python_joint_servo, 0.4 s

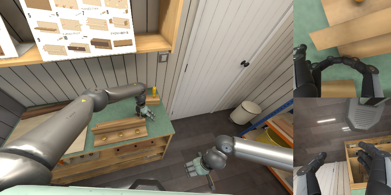R joints 43 67 -89 128 -64 -39 40, 261 -281 900, -1 1 -100, -20 98 1, 83, tips 0 -51 145, 23 50 147, 0 49 147, -23 50 147. L joints 74 2 -109 45 -63 5 40, 609 53 898, -1 -4 -100, 10 99 -4, 0, tips 0 9 128, 23 -91 138, 0 -5 130, -23 -91 138. Torso joints 918. Base. Head 2 47. Camera 135 1 1644, 68 3 -73, 4 -100 0
right.servo_j([0.753, 1.161, -1.558, 2.229, -1.109, -0.680, 0.699])
right.gripper.move(0.083)
right.move_thumb(0.000, -0.051, 0.145)
right.move_index(0.023, 0.050, 0.147)
right.move_middle(0.000, 0.049, 0.147)
right.move_ring(-0.023, 0.050, 0.147)
left.servo_j([1.298, 0.039, -1.911, 0.784, -1.108, 0.081, 0.702])
left.gripper.move(0.000)
left.move_thumb(0.000, 0.009, 0.128)
left.move_index(0.023, -0.091, 0.138)
left.move_middle(0.000, -0.005, 0.130)
left.move_ring(-0.023, -0.091, 0.138)
torso.move(0.918)
base.move(0.000, 0.000, 0.000)
head.move(0.040, 0.820)

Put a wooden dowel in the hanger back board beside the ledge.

right.move_middle(0.000, 0.050, 0.147)
left.servo_j([1.321, 0.063, -1.892, 0.835, -1.131, 0.069, 0.719])
left.gripper.move(0.013)
left.move_thumb(0.000, 0.018, 0.129)
left.move_index(0.023, -0.101, 0.130)
left.move_middle(0.000, -0.016, 0.131)
left.move_ring(-0.023, -0.101, 0.130)
head.move(0.038, 0.820)
